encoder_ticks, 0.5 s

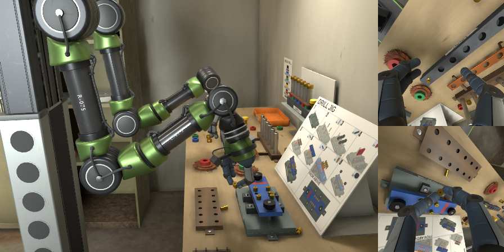R joints -1 0 125 -13 -103 -124, 461 -186 115, 0 37 -93, -55 77 31, 14, tips 0 -11 145, 12 11 147, -12 28 146. L joints 5 -1 121 -21 -86 -151, 482 297 101, 0 0 -100, 77 64 0, 78, tips 0 48 146, 12 -47 147, -12 -47 147. Torso joints 666. Base. Camera 321 -1038 531, 2 96 -29, 100 -3 -4
2036,2044,3466,1901,880,642,14,0,-11,145,12,11,147,-12,28,146,2107,2038,3430,1805,1070,336,78,0,48,146,12,-47,147,-12,-47,147,666,0,0,2048

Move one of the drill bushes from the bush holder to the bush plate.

1887,2175,3288,1730,933,285,0,0,-6,143,12,3,143,-12,28,146,2107,2037,3432,1805,1070,335,79,0,48,146,12,-47,147,-12,-47,147,666,0,0,2048
